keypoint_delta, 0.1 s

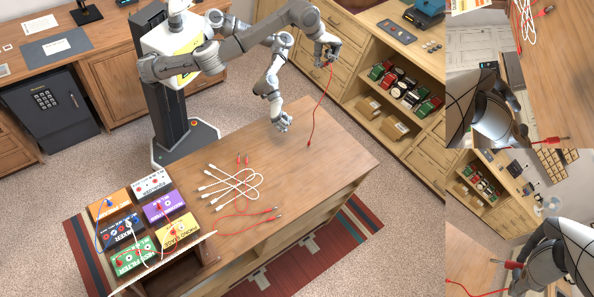R 395 788 902, 12 94 -31, 93 0 38, 2, tips 17 37 123, 19 62 124, 7 49 69, -11 46 61. L 336 1169 907, 76 56 -33, 40 0 92, 12, tips 16 -31 122, 18 -71 123, 7 -47 80, -11 -43 71. Base. Camera 1288, 1 83 55, 100 -2 0

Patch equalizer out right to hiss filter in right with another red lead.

R501500499503500502495500499t500505498i501495497m500500499r500500500 L502503499504498503500499495t500500500i499500500m499500500r500500500 B500500500
